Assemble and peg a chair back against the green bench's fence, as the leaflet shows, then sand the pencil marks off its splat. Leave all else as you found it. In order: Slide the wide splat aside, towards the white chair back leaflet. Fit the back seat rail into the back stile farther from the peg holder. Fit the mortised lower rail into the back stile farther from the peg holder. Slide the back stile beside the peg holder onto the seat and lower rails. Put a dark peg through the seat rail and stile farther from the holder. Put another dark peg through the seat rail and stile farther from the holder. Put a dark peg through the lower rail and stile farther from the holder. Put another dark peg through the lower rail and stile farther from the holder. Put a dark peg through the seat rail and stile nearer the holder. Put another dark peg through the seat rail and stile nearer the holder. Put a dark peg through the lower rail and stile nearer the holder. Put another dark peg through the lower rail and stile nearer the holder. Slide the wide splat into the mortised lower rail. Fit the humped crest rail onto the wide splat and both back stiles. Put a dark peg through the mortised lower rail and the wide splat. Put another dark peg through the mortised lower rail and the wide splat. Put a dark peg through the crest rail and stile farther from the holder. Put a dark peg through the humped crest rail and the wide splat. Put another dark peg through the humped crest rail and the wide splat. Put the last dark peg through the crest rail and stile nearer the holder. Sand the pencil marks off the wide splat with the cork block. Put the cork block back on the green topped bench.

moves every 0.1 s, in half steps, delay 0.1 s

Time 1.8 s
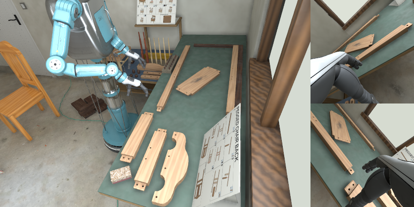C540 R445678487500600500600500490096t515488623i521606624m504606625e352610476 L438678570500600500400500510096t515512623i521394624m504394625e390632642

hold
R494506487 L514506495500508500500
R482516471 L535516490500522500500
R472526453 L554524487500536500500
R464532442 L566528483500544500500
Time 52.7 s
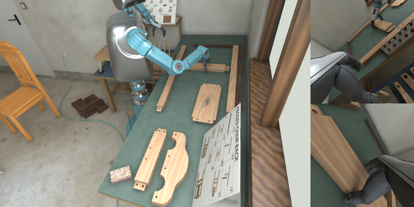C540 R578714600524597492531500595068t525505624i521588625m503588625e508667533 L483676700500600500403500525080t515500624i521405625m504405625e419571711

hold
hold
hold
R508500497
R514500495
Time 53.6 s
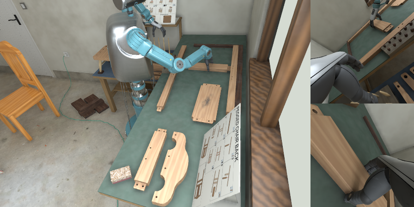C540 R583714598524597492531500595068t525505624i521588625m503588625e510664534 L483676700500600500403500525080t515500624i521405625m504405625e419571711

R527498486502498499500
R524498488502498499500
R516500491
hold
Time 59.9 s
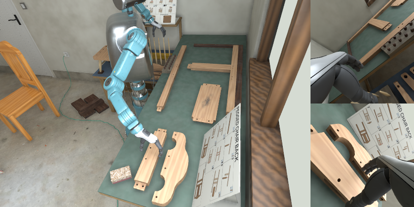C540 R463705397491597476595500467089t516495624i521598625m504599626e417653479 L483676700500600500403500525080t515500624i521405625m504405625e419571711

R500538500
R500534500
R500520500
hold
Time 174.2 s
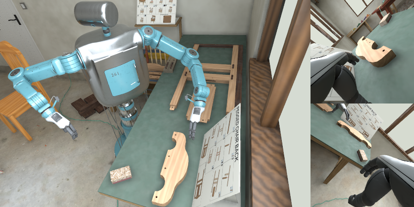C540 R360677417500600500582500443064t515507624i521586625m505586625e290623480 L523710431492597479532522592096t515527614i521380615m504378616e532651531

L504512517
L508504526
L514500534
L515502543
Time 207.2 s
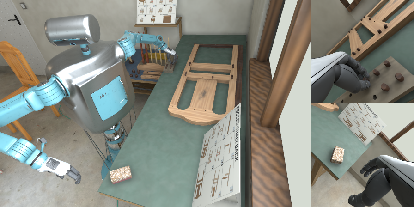C540 R381677353500600500597500474064t515507624i521586625m505586625e294623389 L507707623500600500402500521006t515465624i524445626m506442625e435629588

L500498500
L500482500t501490497i499505498m500506497
L500464500m499506497
L500450500
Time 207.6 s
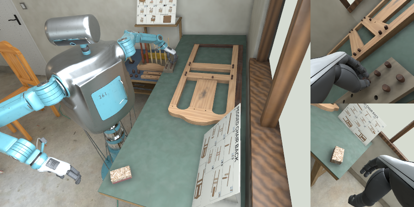C540 R381677353500600500597500474064t515507624i521586625m505586625e294623389 L507704623500600500402500520004t515463624i524445625m507442625e435629588

L505444494
L529454468t501489496
L556470437m500506497e519450506
L575486416e538454505
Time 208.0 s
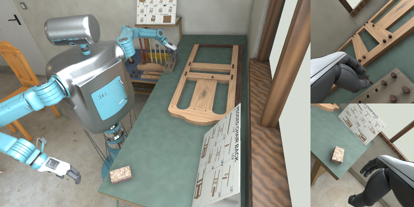C540 R381677353500600500597500474064t515507624i521586625m505586625e294623389 L511694618500600501402500520004t515462624i524445625m506443625e433621589

L581496407t502487496i498505498m500507497
L584500404t502486495i498506497m500508496
L584500404
L584500404500500500500
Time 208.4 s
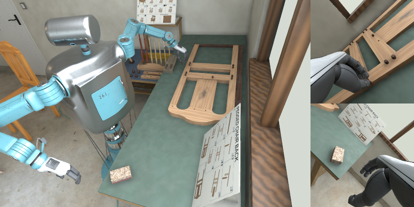C540 R381677353500600500597500474064t515507624i521586625m505586625e294624389 L528693598500600501402500520004t516462624i523445625m507443625e443611590

L584498404
L584498404
L584500404
L581500407
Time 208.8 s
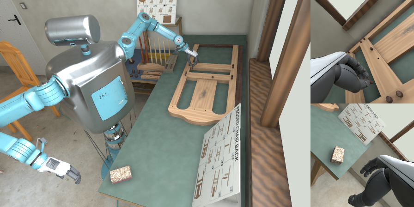C540 R381677353500600500597500474064t515507624i521586625m505586625e294623389 L546693578500600501402500520004t516462624i523445625m507443625e462603585

L572504415498500501500
L554518438e562510466
L532530463
L516522484
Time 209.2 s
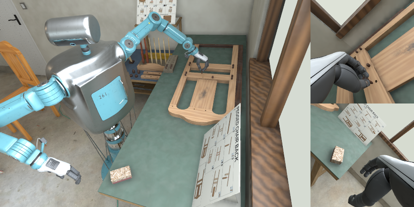C540 R381677353500600500597500474064t515507624i521586625m505586625e294623389 L560695562499600500402499521004t516462624i523445625m507443625e479603577

hold
hold
L498500501
hold
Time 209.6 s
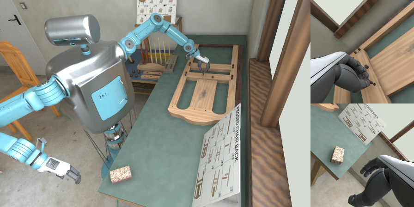C540 R381677353500600500597500474064t515507624i521586625m505586625e294623389 L561697561499600500402499521004t516462624i523445625m507443625e482605576

hold
L501508502
L501516502
L501520502
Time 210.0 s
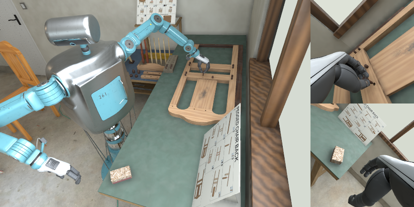C540 R381677353500600500597500474064t515507624i521586625m505586625e294623389 L561698561499600500402499520004t516462624i523445625m507443625e482605576

L500522500
L500522500
L500526500
L499528498
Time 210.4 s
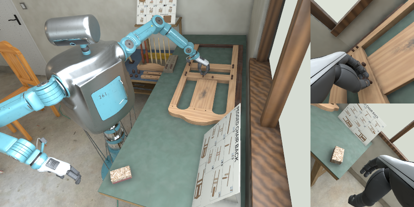C540 R381677353500600500597500474064t515507624i521586625m505586625e294623389 L561703561499600500402499520004t516462624i523445625m507443625e484608575

L500526500
L500516500
hold
Li499505498m499508496
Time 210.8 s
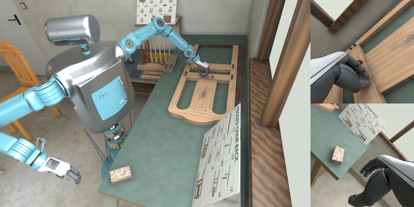C540 R381677353500600500597500474064t515507624i521586625m505586625e294623389 L561707561499600500402499520004t516462624i523445625m507443625e485610574

hold
Lt501489496i499504499m499506497
Lt500496499i500501500m500502499
Lt500501500i500499500m501499500
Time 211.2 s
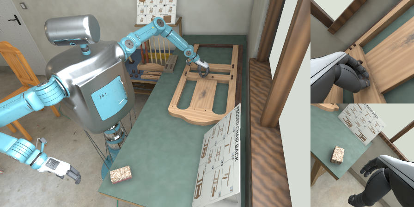C540 R381677353500600500597500474064t515507624i521586625m505586625e294623389 L561707561499600500402499521004t516463624i524444625m506443625e485610574

Lt500501500i500499500m501498500
Lt500502500i500498500m500498500
L500502500t500502500i500497500m500497500
Lt500505500i500494500m500495500
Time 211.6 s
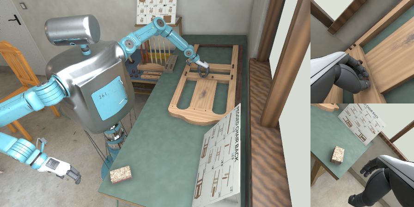C540 R381677353500600500597500474064t515507624i521586625m505586625e294623389 L561707561499600500402499521009t516465624i524443625m507441625e486611574

Lt500505500
Li500496500
Li500498500
L500496500i500498500
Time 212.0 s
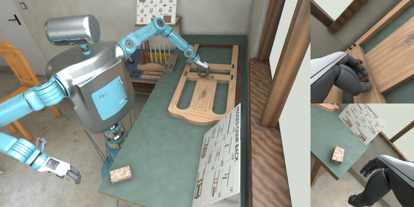C540 R381677353500600500597500474064t515507624i521586625m505586625e294623389 L561707561499600500402499521018t516470624i524437625m507436625e486611574

L498470501
L491446509
L461450535500504500500
L428470560500510500500
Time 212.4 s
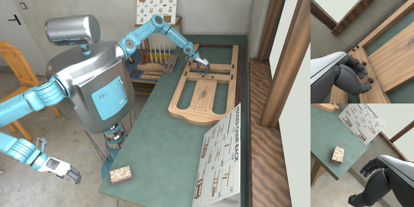C540 R381677353500600500597500474064t515507624i521586625m505586625e294623389 L559700562500600500402499521020t516470624i524436625m507436625e483607575

L407488577500512500500
L402498580500510500500
L402502580500510500500
L401500582498512501500
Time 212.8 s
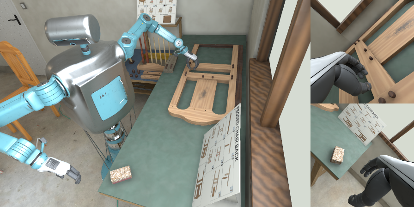C540 R381677353500600500597500474064t515507624i521586625m505586625e294623390 L540698579500600501404500528020t516470624i524436625m507436625e464605585

L399500583498512501500
L399500583500512500500
L400500584500512500500
L402500583500512500500e428532494
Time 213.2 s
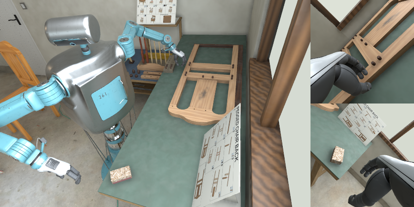C540 R381677353500600500597500474064t515507624i521586625m505586625e294623390 L519698596500600500407500536020t516470624i524436625m507436625e440615590

L404500582500512500500e447524493
L410500577501512502500
L432514560501508502500
L456530538501504502500
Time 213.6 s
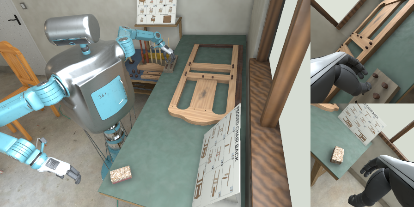C540 R381677353500600500597500474064t515507624i521586625m505586625e294623389 L499698613501600500410501544020t516470624i524436625m507436625e427621589

L479526519
hold
hold
L500500500500500500500
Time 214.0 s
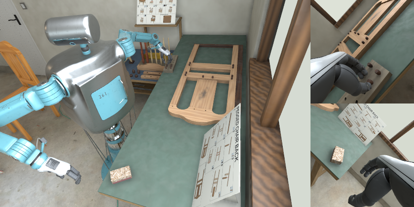C540 R381677353500600500597500474064t515507624i521586625m505586625e294623389 L495702617500600500411500545020t516470624i524436625m507436625e426626588

L500500500
hold
L500508500
L500518500
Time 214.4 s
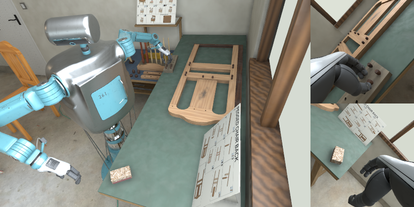C540 R381677353500600500597500474064t515507624i521586625m505586625e294623389 L495702617500600500411500545020t516470624i524436625m507436625e426626588

L502522499
L502522499t500498500i500501500m499501500
L500514500t500495500i500503500m499504500
hold
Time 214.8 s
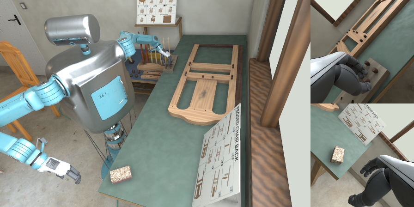C540 R381677353500600500597500474064t515507624i521586625m505586625e294623389 L495707617500600500411500545019t516470624i524436625m507437625e427629588

Lt499496500i500504500m500504500
Lt499496500i500504500m500504500
Lt500496500m500504500
Lt500496500i500504500m500504500
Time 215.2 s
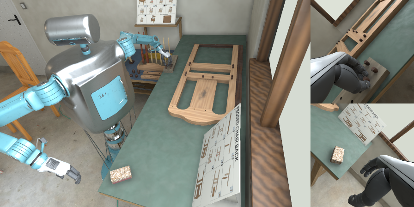C540 R381677353500600500597500474064t515507624i521586625m505586625e294623389 L495707617500600500411500545009t515465624i524440625m506442625e428629587

Lt500501500i500502500m500504500
Lt500497499i500501500m500500499
Lt501490497i499503499m500502499
Lt502484494i499505498m500504497
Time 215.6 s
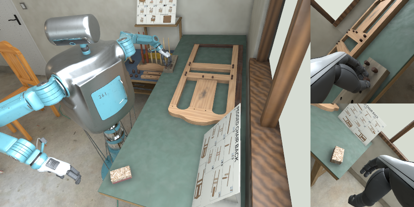C540 R381677353500600500597500474064t515507624i521586625m505586625e294623389 L495707617500600500411500545007t515464625i524442625m506444625e428629588

Lt502484494i498506497m500506497
L500498500i498508497m500507497
L500484500t501487496i498509497
L500464500
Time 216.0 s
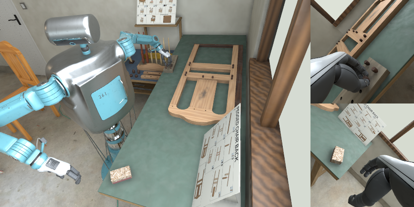C540 R381677353500600500597500474064t515507624i521586625m505586625e294623389 L495706617500600500411500545004t516461623i524441625m507444625e428629588

L502448499m499507497
L507440495
L535452470e503454505
L569472442498498501500
